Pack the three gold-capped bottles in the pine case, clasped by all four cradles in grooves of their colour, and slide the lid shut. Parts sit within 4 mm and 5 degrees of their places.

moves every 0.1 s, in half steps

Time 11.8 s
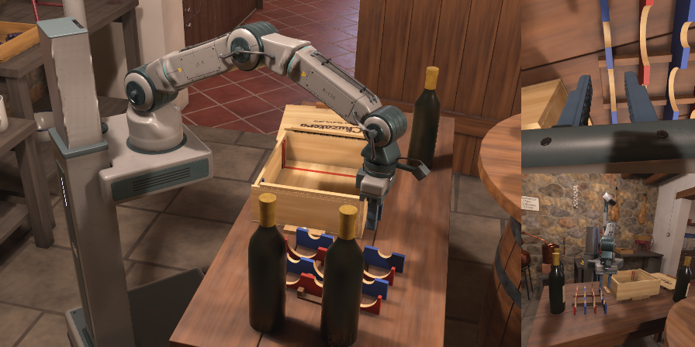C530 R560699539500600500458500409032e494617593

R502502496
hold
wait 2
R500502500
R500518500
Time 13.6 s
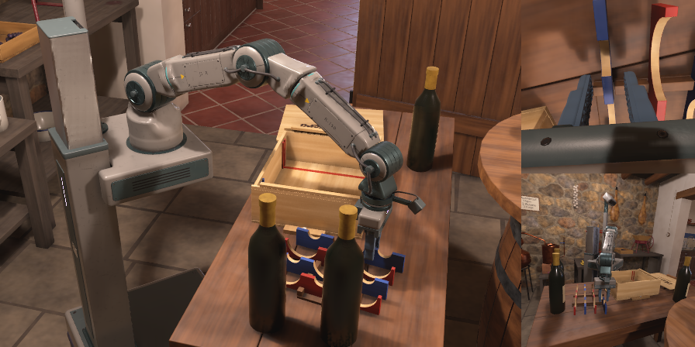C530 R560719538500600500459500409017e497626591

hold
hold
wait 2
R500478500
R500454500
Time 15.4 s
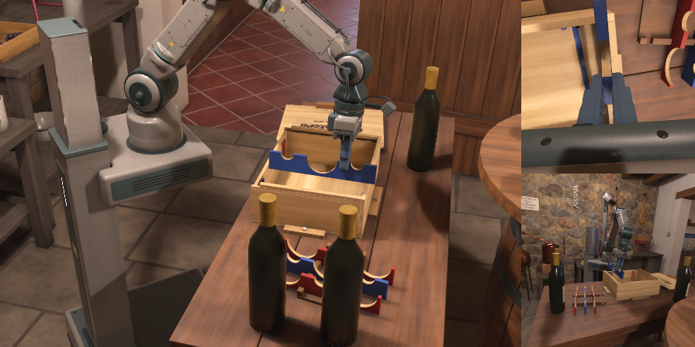C530 R546683573496599486472486405008e479585622

R475528559
R487534531499498502500
R495524511
R498510504
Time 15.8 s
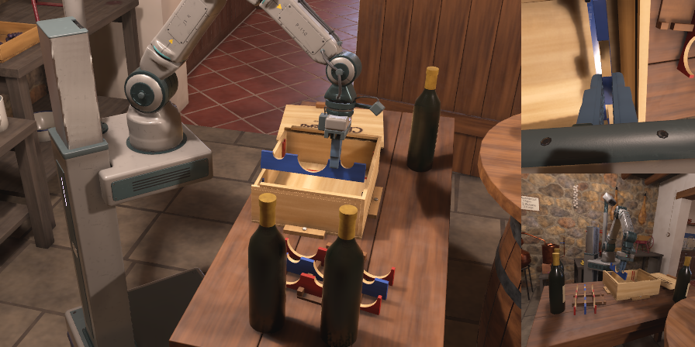C530 R542689583495598483475482405008e478584627

hold
hold
hold
R500502500
R500506500
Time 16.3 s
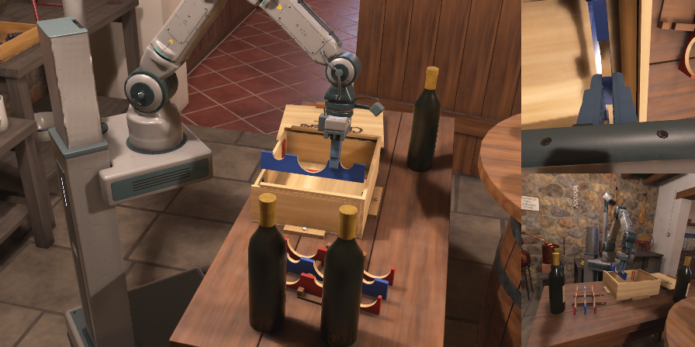C530 R542689583495598483475483405008e478584627

R498512499
R498512499500502500500
R498512499
R500510500
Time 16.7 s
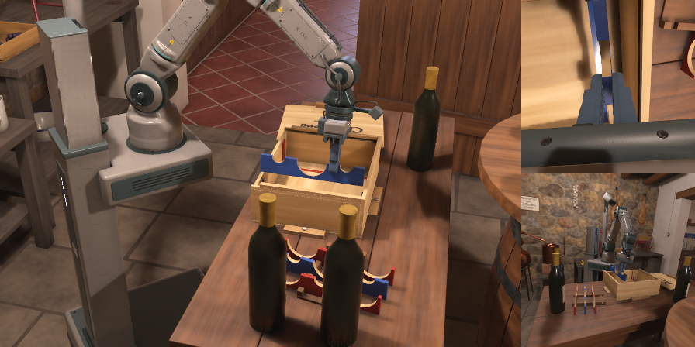C530 R541692583495598483474483405008e479584627

R500512500
R502512501
R502512501
R502512501
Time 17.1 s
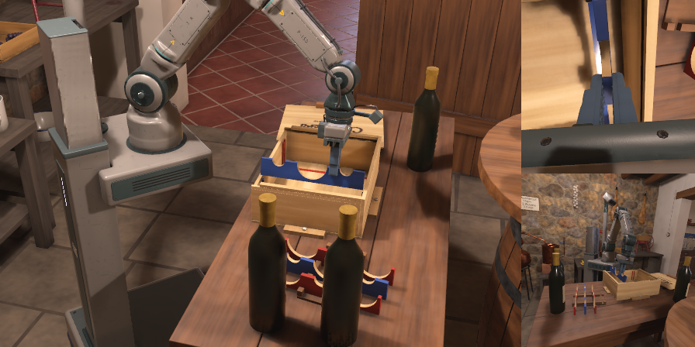C530 R542694583495598483474483405008e481585626

R501512498
R501512498
R500512500
R499510502
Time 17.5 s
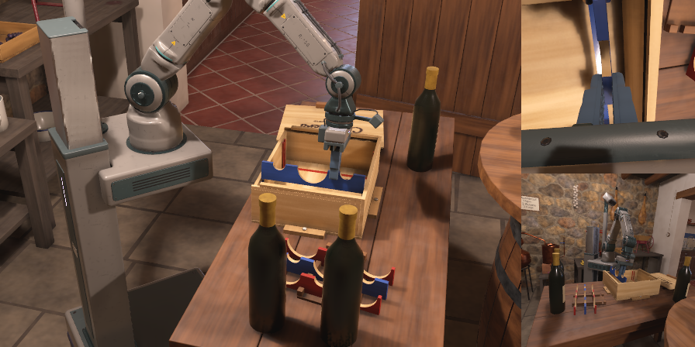C530 R542697583495598483474483405008e482586626

R499508502
R501506503
R502504505
R500504504503500499500
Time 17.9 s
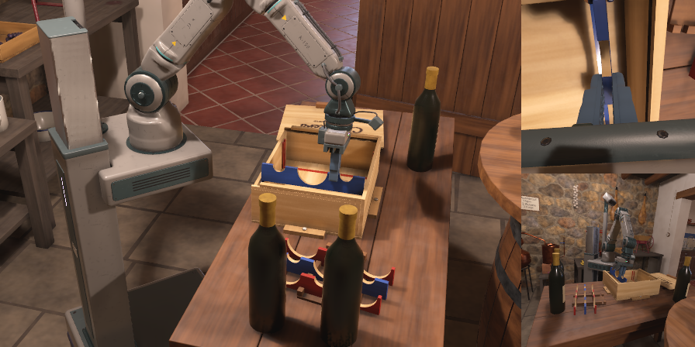C530 R542698584495598483474483405008e482587626

R500504500508500497500
R498506499513500497500
R499506497515500496500
R500508496515500496500
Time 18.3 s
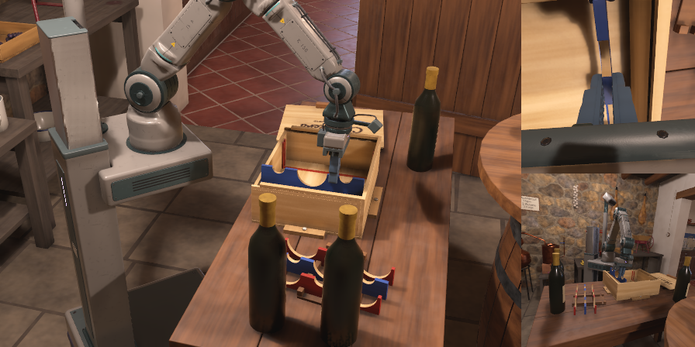C530 R542699583497599490474490404008e482587622

R498506495515500496500
R498506495513500495500
R500502496509500495500
hold
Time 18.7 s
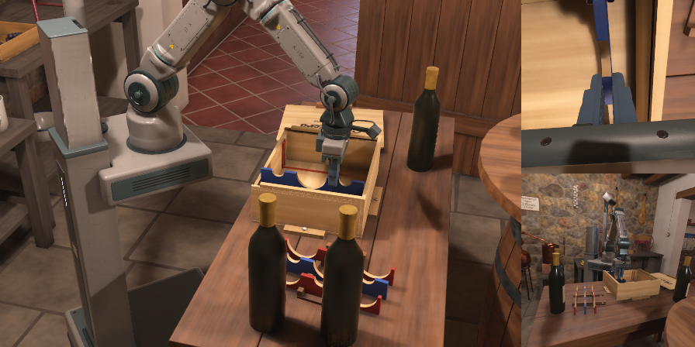C530 R542700583500600499474499403008e481588617

hold
hold
hold
R497518501
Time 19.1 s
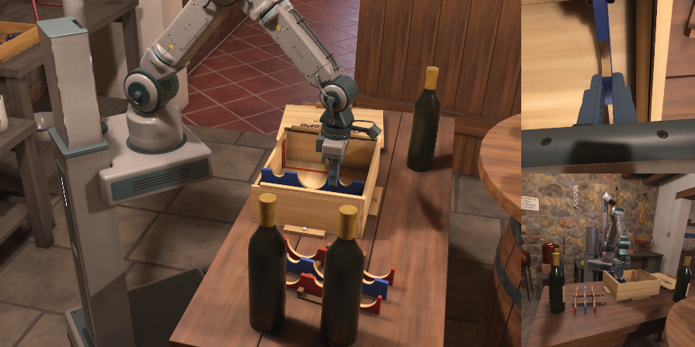C530 R542700582500600500474500403008e481588617

R497534501502500501500
R498548499
R498548499
R499550502
